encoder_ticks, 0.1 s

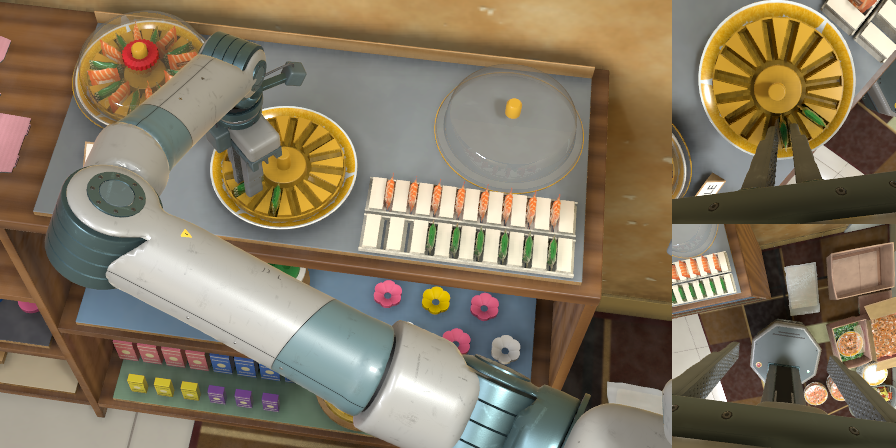R joints 114 5 -68 110 -59 103 -66, 356 64 1145, 0 0 -100, 0 -100 0, 128. L joints 28 112 -49 103 106 -68 -29, 340 701 884, 0 0 -100, -43 -90 0, 18. Torso joints 610. Base. Camera -352 167 2213, 44 25 -86, 47 -88 -1
3340,2105,1280,3305,1380,3216,1294,128,2365,3323,1495,3223,3250,1276,1714,18,610,0,0,2048

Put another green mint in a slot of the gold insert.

3340,2106,1280,3306,1380,3216,1294,128,2370,3338,1522,3223,3267,1244,1710,18,610,0,0,2048
